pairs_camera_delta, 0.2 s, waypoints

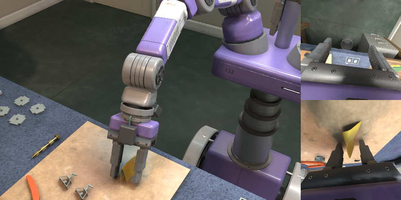R -52 158 703, -17 97 18, 94 21 -26, 42. L 314 -139 686, 0 78 63, 85 34 -41, 94. Camera 1493, 0 -78 -63

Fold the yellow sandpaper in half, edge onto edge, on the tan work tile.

R: position x=+10 y=-31 z=+13 rotation rx=+0.1 ry=+0.0 rz=+0.0 | L: position x=+0 y=+1 z=-1
